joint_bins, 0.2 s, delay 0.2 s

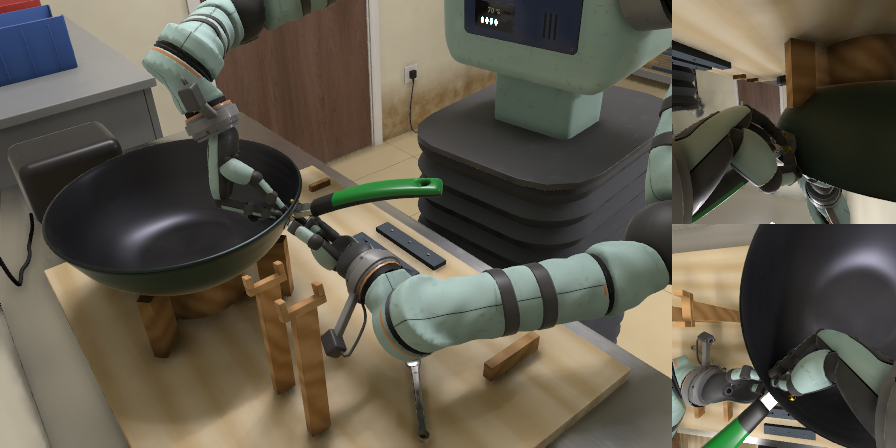R joints 70 40 -56 81 123 -92 128, 507 -32 1018, -42 78 -46, 44 -27 -86, 0, tips 11 35 104, 18 40 105, 3 38 104. L joints 39 22 -34 70 159 -76 151, 497 -20 1009, 34 -77 54, 63 61 47, 6, tips 15 -26 90, 15 -52 91, 6 -37 60. Torso joints 302. Base. Camera 831 484 1397, -52 -65 -56, -75 66 -7

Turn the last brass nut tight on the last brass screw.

128 128 128 128 128 128 128 1 128 128 128 128 128 128 128 128 128 127 128 128 128 128 128 128 13 128 125 129 129 132 128 127 128 131 128 128 128 128
